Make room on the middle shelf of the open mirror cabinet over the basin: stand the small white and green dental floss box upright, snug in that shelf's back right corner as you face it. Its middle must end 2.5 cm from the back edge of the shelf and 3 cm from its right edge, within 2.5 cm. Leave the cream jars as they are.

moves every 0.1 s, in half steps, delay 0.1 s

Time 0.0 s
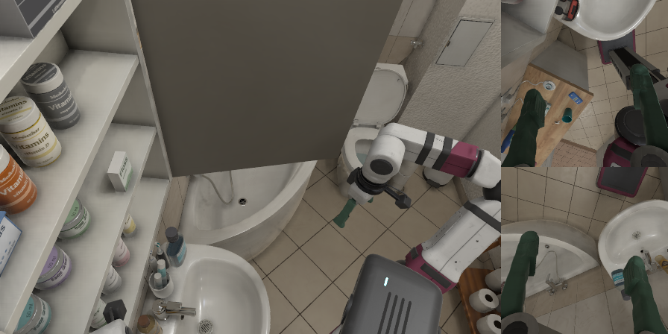C552 R576680356500600500424500435100e633624338 L467658262500600500576500565100e488616207

hold
R497498499497506504500
R493496495494514510500
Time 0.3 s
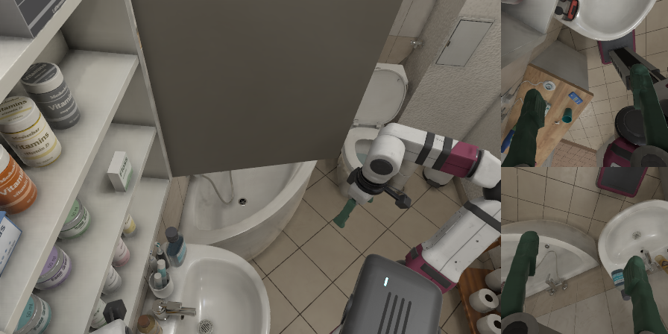C552 R576680356499600499423499436100e634625338 L467658262500600500576500565100e488616207

R489496492491520516500
R487498493487524518500
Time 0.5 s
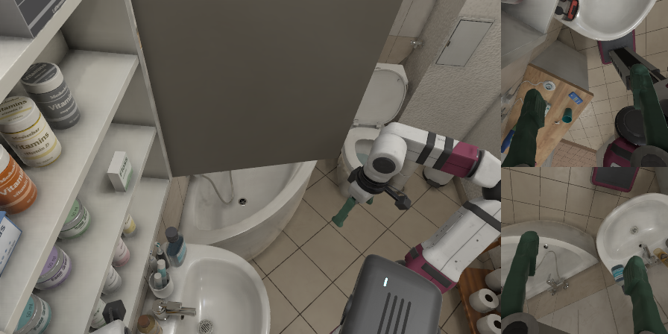C552 R575679355493600496419492442100e636629341 L467659262500600500576500565100e488616207

R484500495485524519500
R478500493485524519500
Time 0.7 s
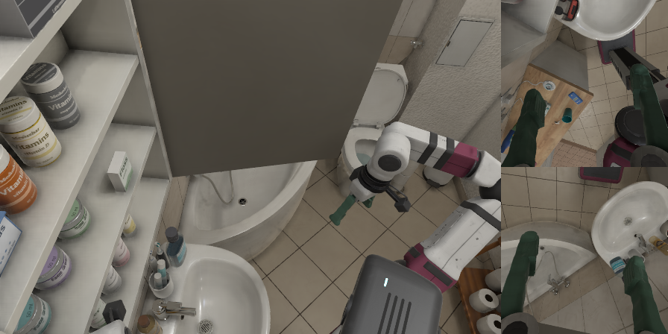C552 R573679354485598492415482451100e639634344 L467658262500600500576500565100e488616207

R476500493484524520500
R471500493484524520500
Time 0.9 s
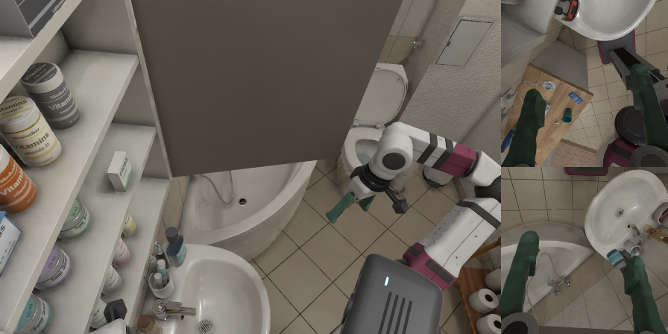C552 R570679353476596488412473461100e640640348 L468658262500600500576500565100e488616207

R469500494482522521500
R467500493482522521500
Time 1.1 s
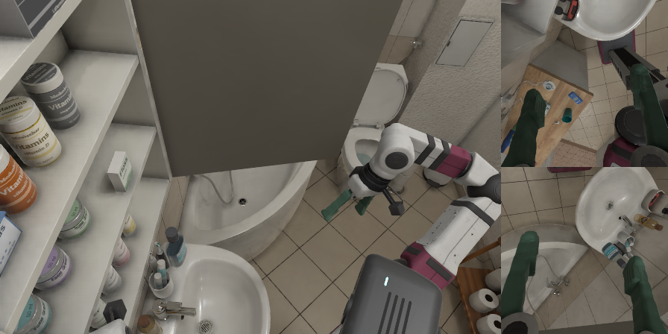C552 R567679353467593484412464471100e641647353 L467658262500600500576500565100e488616207

R463500495482520521500e488578550
R457500496480518522500e492546527
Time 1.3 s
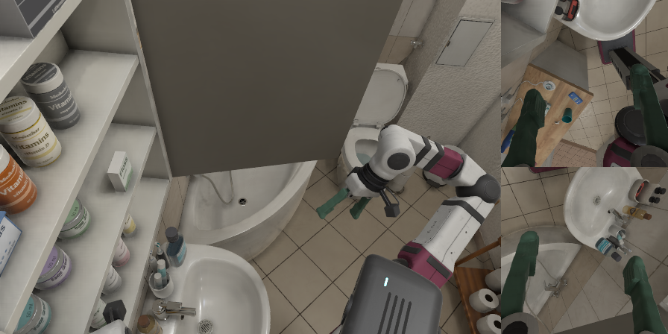C552 R563679352458589480413455481100e640655358 L467658262500600500576500565100e488616207

R454498495479518520500e494538519
R455496492479520520500
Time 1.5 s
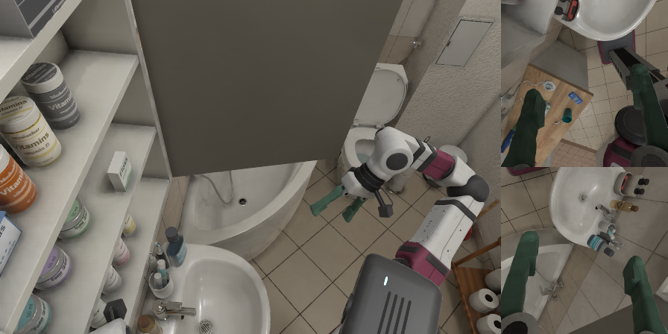C552 R558679352450583476416447491100e639659360 L467658263500600500576500565100e488616207

R452492491477518521500e478556532
R451490492476518519500e460578544
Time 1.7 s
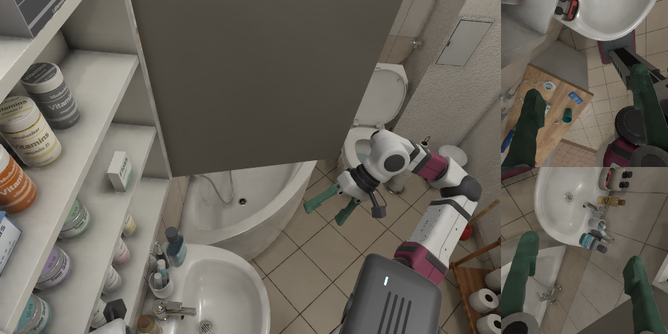C552 R553678350442577473420440502100e637665364 L467658262500600500576500565100e487616207

R445488495476518519500
R443486494475516520500
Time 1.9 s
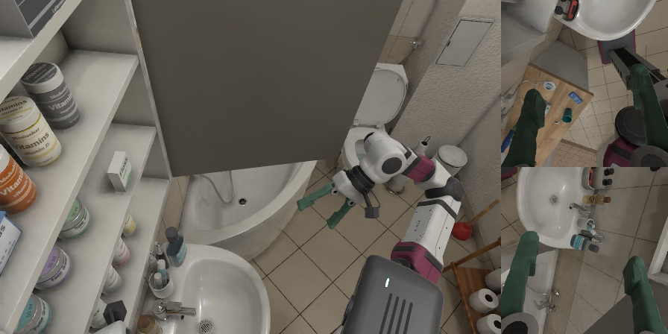C552 R547677350434570471425435513100e631674369 L468658262500600500576500565100e487616207

R442480493474516519500
R442476493475518518500
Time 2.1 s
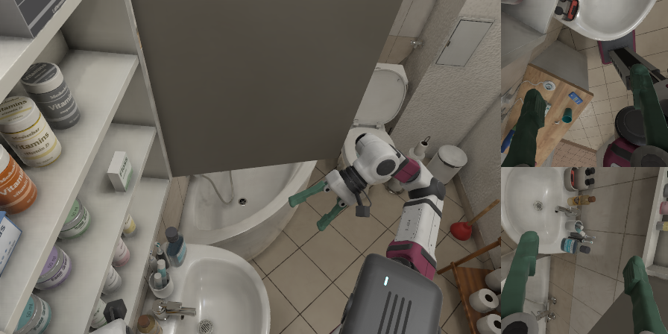C552 R541675349428562468431432524100e625681372 L467658263500600500576500565100e488616207

R439472492474518516500
R437468493474518516476
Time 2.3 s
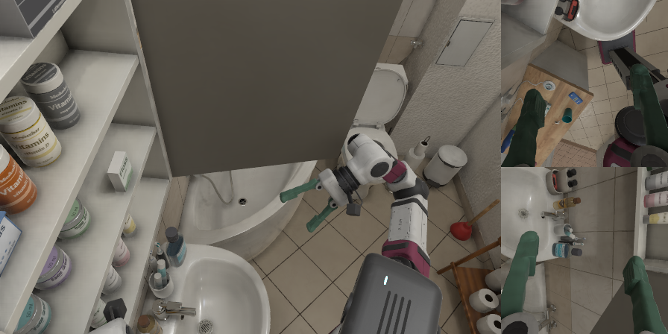C552 R534672348422554468437431536100e617686375 L467658263500600500576500565100e488616207

R435466496474520514500
R433462497473520512500
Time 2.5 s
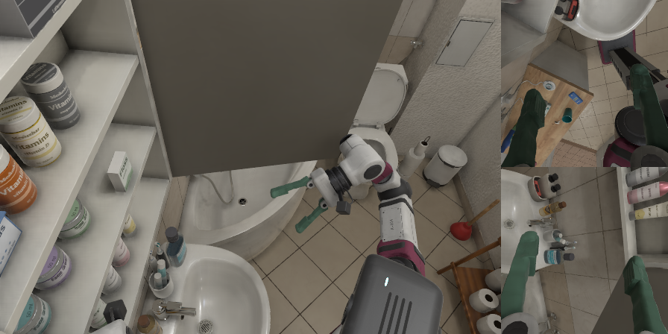C552 R526668348417546469444432547100e607689377 L467658262500600500576500565100e488616207

R431458498473520512500
R431454498473522510500
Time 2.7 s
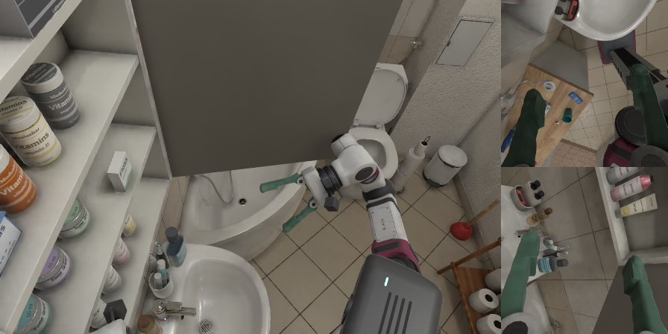C552 R519664347413539470451435558091e597691378 L467658263500600500576500565100e488616207

R434450499473522510500
R434448499473522510500
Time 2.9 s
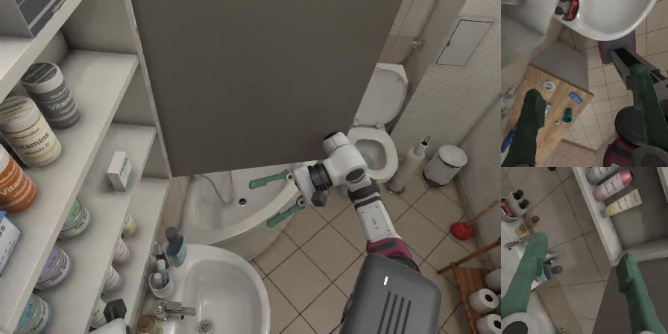C552 R511658347410533473458440568076e587690379 L467659263500600500576500565100e488616207

R434448499472522508500
R436446498472522508500
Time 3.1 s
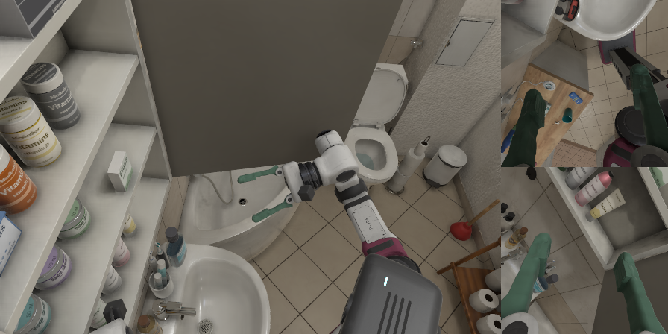C552 R503653347407528477465447578076e577689378 L467658262500600500576500565100e488616207

R438444499472522508500
R440444498472520506500
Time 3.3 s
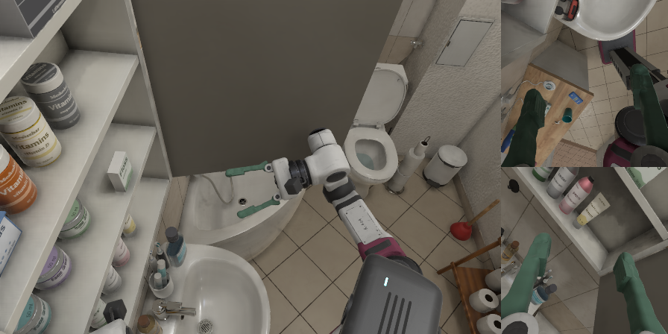C552 R496646346404523482473455585076e569686376 L467659262500600500576500565100e488616207

R440444498472520508500
R441446495472522508500
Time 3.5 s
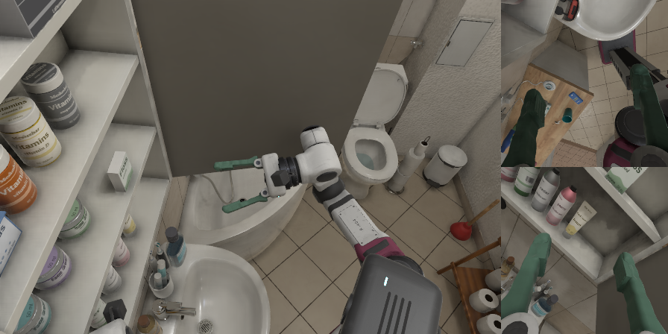C552 R489640346403519486480465591076e561682373 L467659263500600500576500565100e488616207

R443446494472522508500
R443446494472520508500
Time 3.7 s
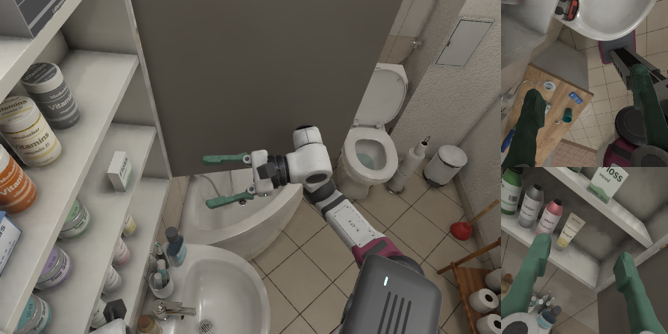C552 R482634345402516492488475596076e553679370 L467659262500600500576500565100e488616207

R441446495472520508500
R439448496472522511500
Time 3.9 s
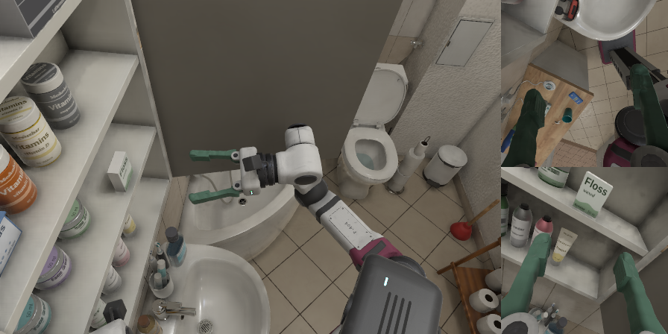C552 R476628344401513498496485599076e547674366 L467659262500600500576500565100e488616207

R448456496476520510500
R459466499481516508500
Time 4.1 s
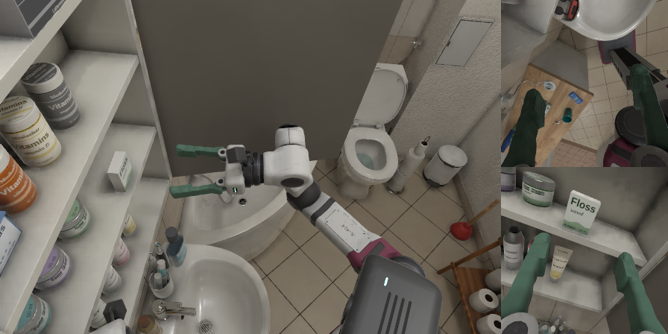C552 R469623343400509504503495600076e542671362 L467659262500600500576500565100e488616207

R476478502489510506500
R493492504
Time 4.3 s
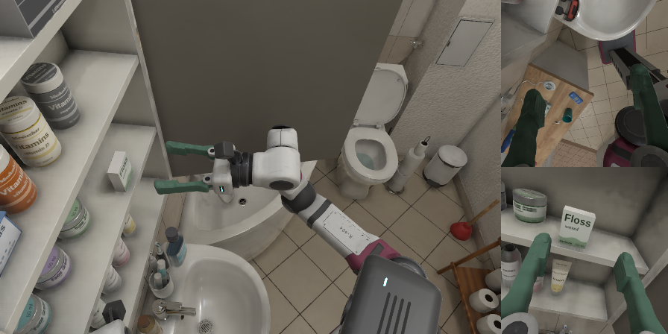C552 R466620343401507507507500600076e539669359 L467659262500600500576500565100e488616207

R503498505
hold
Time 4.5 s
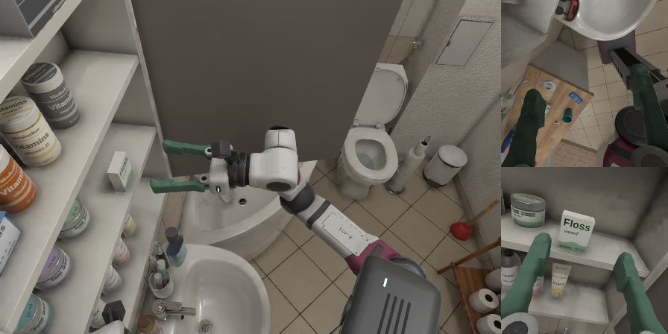C552 R466620343401507508508500600076e539669359 L467659262500600500576500565100e488616207

R502500504
hold
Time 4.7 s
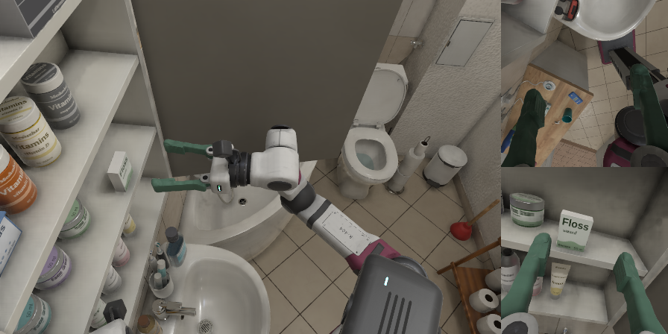C552 R466620343401507508508500600076e539669359 L468658263500600500576500565100e488616207

R494500497
R473500487499498498500
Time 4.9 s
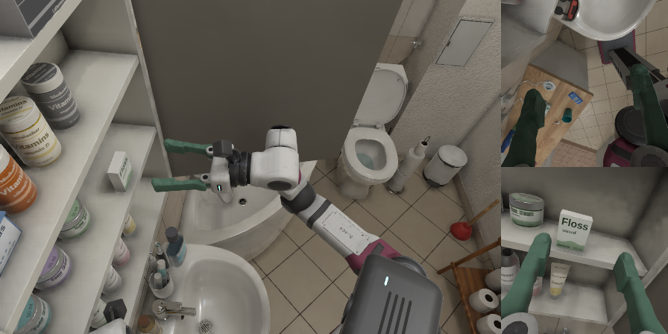C552 R465620343401507508508500600076e539670359 L467658263500600500576500565100e488616207

R453498480498496496500
R444500484501496497500
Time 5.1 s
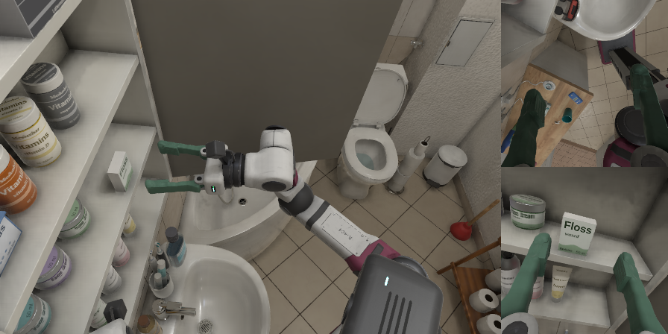C552 R460620341401508506506501600076e536668356 L468658263500600500576500565100e488616207

R443500492
R449500498
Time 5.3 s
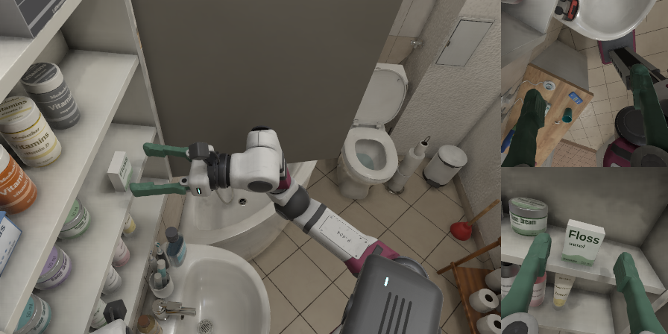C552 R454620340401509505505500600076e534667353 L467659262500600500576500565100e488616207

R458500502500500500488
R471500504
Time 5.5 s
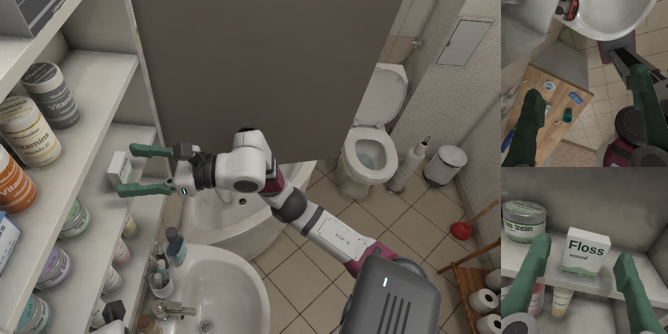C552 R448620340401509505505500600076e532666351 L467659262500600500576500565100e488616207

R483498502
hold
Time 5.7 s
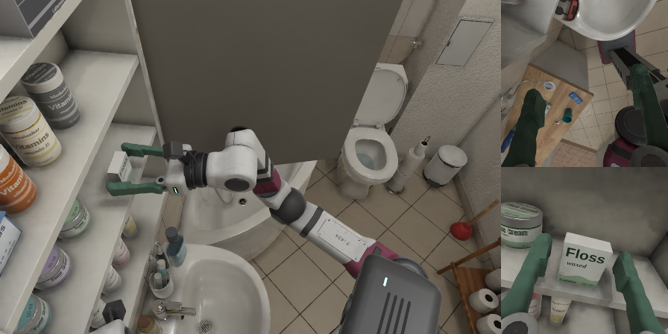C552 R446620340401509505505500600064e532665350 L467659262500600500576500565100e488616207

hold
R500500500
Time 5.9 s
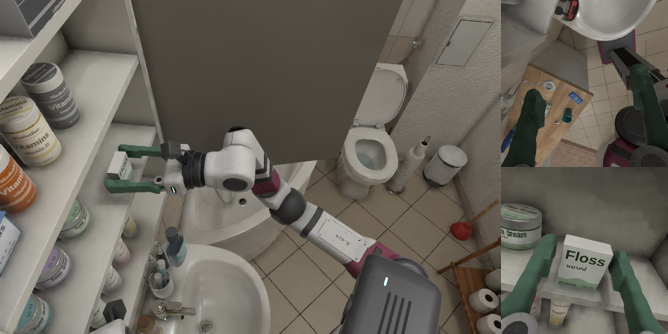C552 R446620340401509505505500600064e532665350 L467658262500600500576500565100e488616207

R500500500500500500479
R500500500
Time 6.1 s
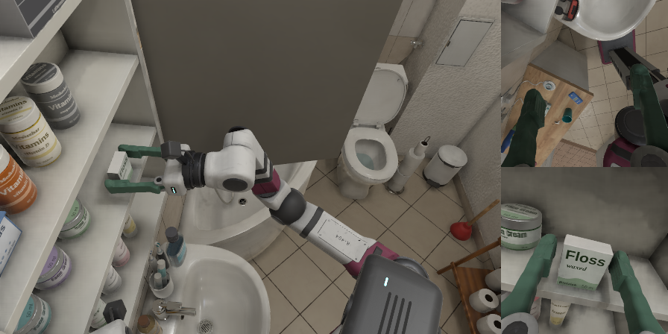C552 R446620340401509505505500600060e532665350 L467658262500600500576500565100e488616207

hold
hold
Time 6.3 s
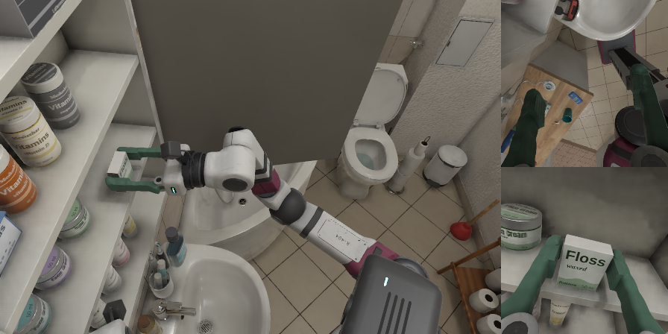C552 R446620340401509505505500600049e532665350 L467659262500600500576500565100e488616207

hold
hold
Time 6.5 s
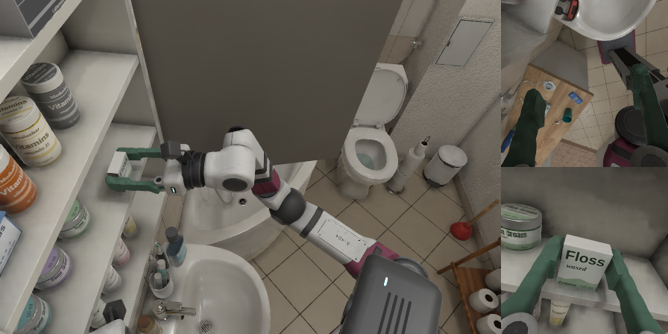C552 R446620340401509505505500600048e532665350 L467659262500600500576500565100e488616207

hold
R503494501
R503490501
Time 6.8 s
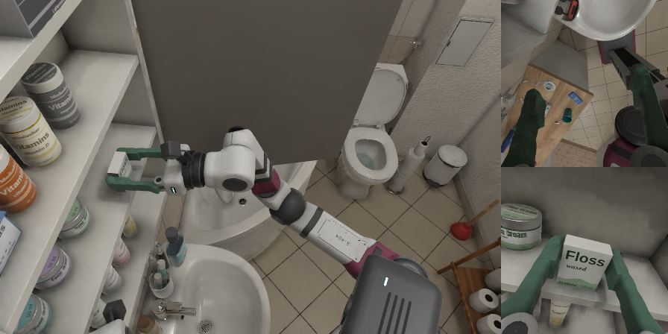C552 R446620340401509505505500600048e532665350 L467659262500600500576500565100e488616207

R503490501
R502490499
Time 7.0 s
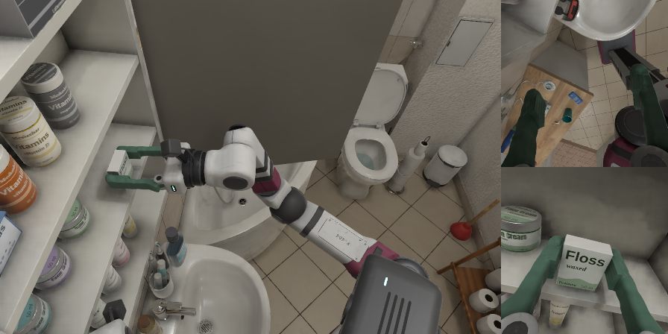C552 R446619340401509505505500600048e532664350 L467659262500600500576500565100e488616207

hold
R502498499
